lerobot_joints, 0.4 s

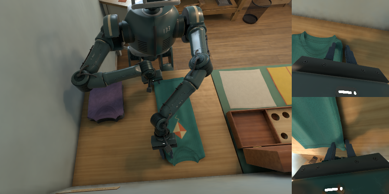R joints 87 29 -90 128 -85 74 -82, 266 -7 826, -17 26 -95, -2 -97 -26, 30. L joints 99 -7 -120 48 78 -59 62, 685 -9 830, 62 13 -77, -1 -98 -18, 30. Torso joints 258. Base. Camera 711 -88 1566, -43 1 -90, 11 99 -4
{"right_j1.pos": 87.5, "right_j2.pos": 28.7, "right_j3.pos": -89.5, "right_j4.pos": 128.3, "right_j5.pos": -84.7, "right_j6.pos": 74.4, "right_j7.pos": -81.9, "right_grip.pos": 27, "left_j1.pos": 98.5, "left_j2.pos": -7.4, "left_j3.pos": -120.4, "left_j4.pos": 48.4, "left_j5.pos": 77.7, "left_j6.pos": -58.9, "left_j7.pos": 62.1, "left_grip.pos": 27, "t1.pos": 258.0, "forward.pos": 0.0, "left.pos": 0.0, "turn_left.pos": 0.0}

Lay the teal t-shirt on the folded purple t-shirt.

{"right_j1.pos": 89.3, "right_j2.pos": 28.2, "right_j3.pos": -89.1, "right_j4.pos": 127.9, "right_j5.pos": -82.3, "right_j6.pos": 77.2, "right_j7.pos": -81.3, "right_grip.pos": 31, "left_j1.pos": 98.6, "left_j2.pos": -8.4, "left_j3.pos": -119.5, "left_j4.pos": 46.9, "left_j5.pos": 78.2, "left_j6.pos": -59.5, "left_j7.pos": 61.4, "left_grip.pos": 31, "t1.pos": 258.0, "forward.pos": -0.2, "left.pos": 0.0, "turn_left.pos": 0.0}
